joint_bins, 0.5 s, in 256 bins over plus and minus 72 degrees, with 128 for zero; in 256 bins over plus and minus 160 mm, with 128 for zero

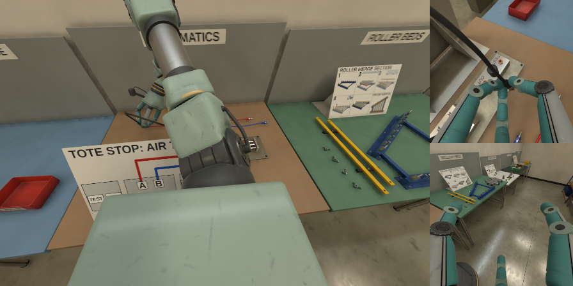R joints 100 114 -55 137 -78 62 -77, 317 -361 448, 83 43 -35, 28 -87 -40, 142, tips 0 -82 147, 71 41 147, -71 41 147. L joints 30 129 -121 91 -72 77 59, -242 577 156, -52 -46 -72, -81 52 26, 6, tips 0 22 145, 4 -1 146, -6 -1 147. Torso joints 397. Base. Head 85 49. Camera 27 78 579, 6 65 -76, 100 -9 0

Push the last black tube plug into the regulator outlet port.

128 128 128 128 128 128 128 255 128 128 128 128 128 128 128 128 128 112 108 139 149 110 131 127 25 128 133 131 133 126 134 122 125 134 128 128 128 128 128 128
